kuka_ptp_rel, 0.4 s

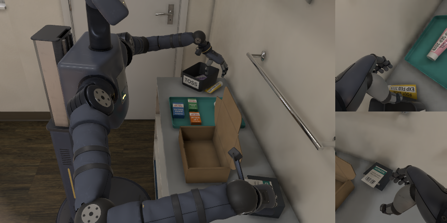R joints 44 71 -34 92 102 -62 8, 547 -357 966, -9 49 -86, 98 19 0, 68, tips 15 6 124, 21 88 125, 4 88 125, -12 89 122, -27 91 109. L joints 14 68 -2 99 66 -66 -5, 532 482 916, 8 11 -99, -97 22 -5, 72, tips 15 -3 125, 21 -90 125, 4 -90 125, -13 -91 121, -28 -92 108. Torso joints 643. Base. Camera 297 -857 1611, 0 81 -59, 100 5 6

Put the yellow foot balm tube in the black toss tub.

R: PTP_REL {A1 -0.08, A2 0.07, A3 0.04, A4 -0.01, A5 0.10, A6 0.04, A7 -0.09}
R: GRIP(68.0)
L: PTP_REL {A1 17.38, A2 -6.24, A3 -8.55, A4 -22.10, A5 13.89, A6 -10.24, A7 -29.15}
L: GRIP(71.7)
